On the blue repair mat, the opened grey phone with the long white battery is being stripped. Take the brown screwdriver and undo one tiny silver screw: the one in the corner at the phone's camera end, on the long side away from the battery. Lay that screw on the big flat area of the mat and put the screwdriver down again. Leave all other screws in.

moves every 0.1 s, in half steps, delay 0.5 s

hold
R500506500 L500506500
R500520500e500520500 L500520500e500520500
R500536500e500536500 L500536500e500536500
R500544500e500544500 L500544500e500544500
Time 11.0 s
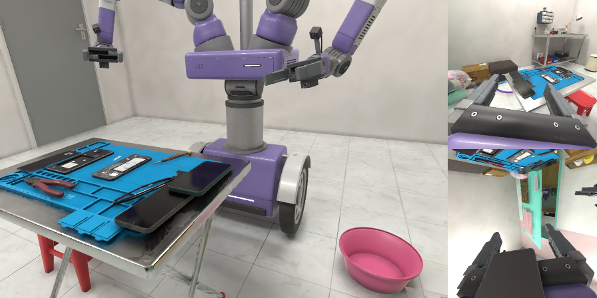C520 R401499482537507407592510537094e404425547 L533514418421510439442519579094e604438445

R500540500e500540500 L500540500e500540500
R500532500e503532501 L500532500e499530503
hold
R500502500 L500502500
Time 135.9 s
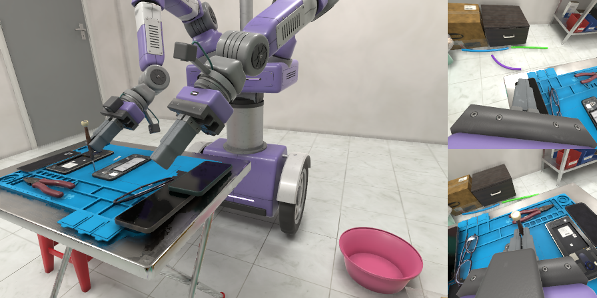C520 R422547395448555434422500562007e451450471 L473536343441564450435500576000e551470426

R499510503503472498500
R499508503503470498500
R499510503502470499500
R499510503502470499500
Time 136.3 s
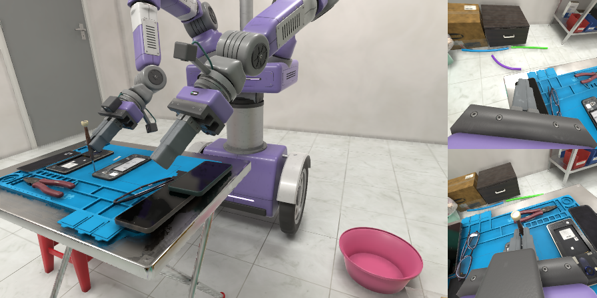C520 R422547395453555431417501556007e448450472 L473536343441564450435500576000e551470426

R499508503503468501500
R499508503504468500500
R501510502502470499500
R501508502502474499500
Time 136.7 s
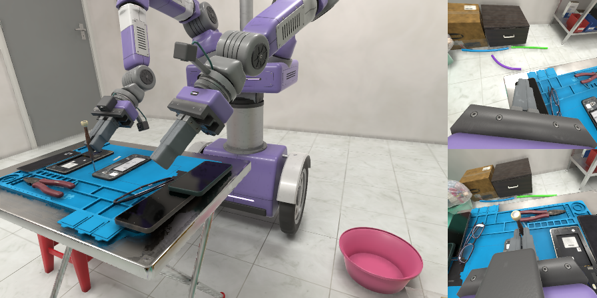C520 R421547395470555422407501536007e439449476 L473536343441564450436500576000e551470426

R499508503503476501500
R498508501503480501500
R498508501502488499500
R499508503502494499500
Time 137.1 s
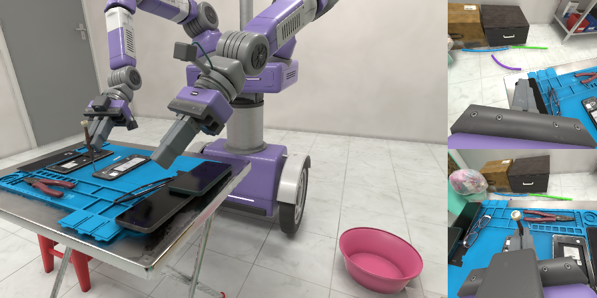C520 R421547395488555417401500514007e429451483 L473536343441564451436500576000e551470426

hold
hold
hold
R501508502503496501500
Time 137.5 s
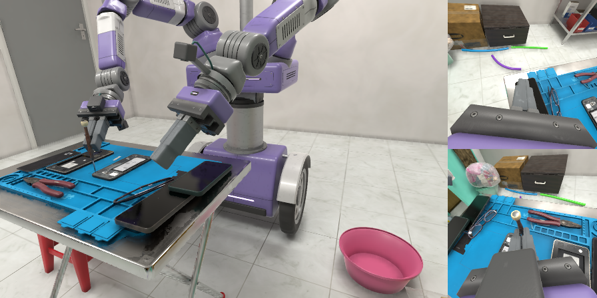C520 R421547395501555416400500498007e420455489 L473536343441564450435500576000e551470426

R501508502503490501500
R501508502502486499500
R503508501502482499500
R508510502503480498500e458558546
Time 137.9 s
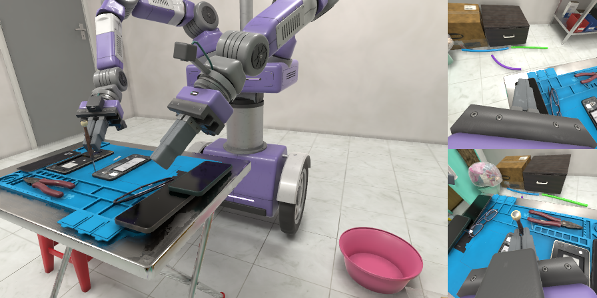C520 R421547395503554416400500497007e419456491 L473536343441564450435500576000e551470426

R503510501503484501500e455580557 Le502500499
R503512501503488501500e459608568
R496506500501486502500e472632570
R490504503500480500500
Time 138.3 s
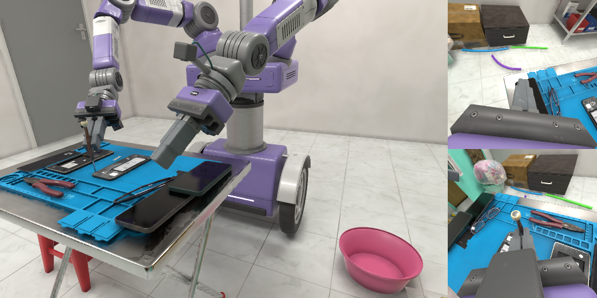C520 R421547395509555417401500489007e416459493 L473536343441564450435500576000e551470426

R490504503500476500500
R495502503500474500500
R497502502500474500500
R497502499500474500500
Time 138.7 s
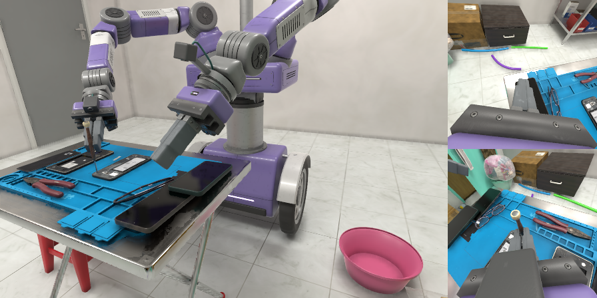C520 R422547394518556419402500478007e407474505 L473536343441564450435500576000e552470426

R499502498501472502500
R499500498499472503500
R499500498498476501500
R501500497500478500500
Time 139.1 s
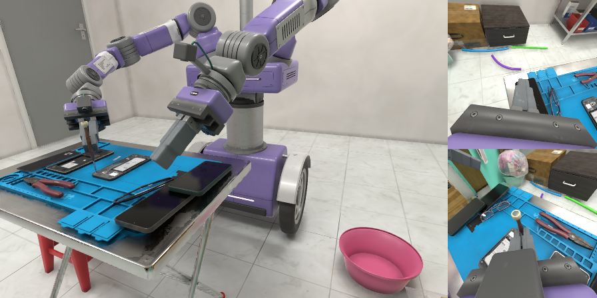C520 R421547395533556424408501461007e408496512 L473536343441564451435500576000e552470426

R501498497500482500500
R501498497500486500500
R500496500500490500500
R500494500
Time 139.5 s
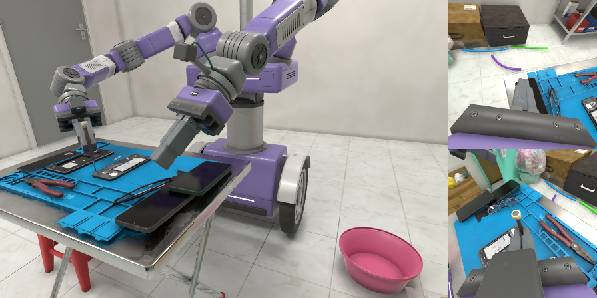C520 R420547395548556432418500443007e413499506 L473536343442564450435500576000e552470426

R500494500
R500494500
R500492500
hold
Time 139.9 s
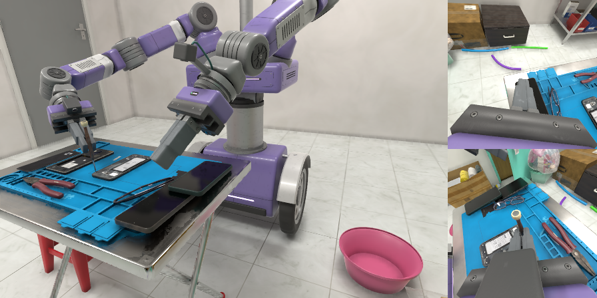C520 R421547394556556439426501433007e418498498 L473536343442564450435500576000e552470426

hold
hold
R499498498500506500500
R499498498500514500500
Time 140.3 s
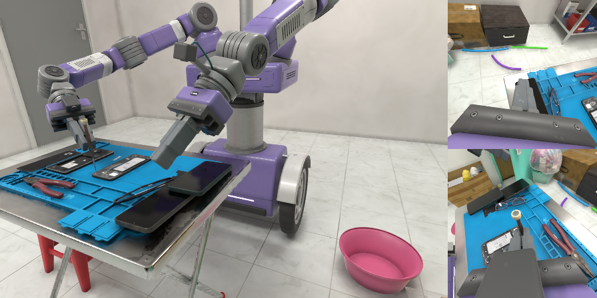C520 R421545394557556439427501432007e418497496 L473536343442564451435500576000e552470426

R497500499498526501500
R500502500500538500500
R501500502500544500500e462494557
R503498501500544500500e465464539
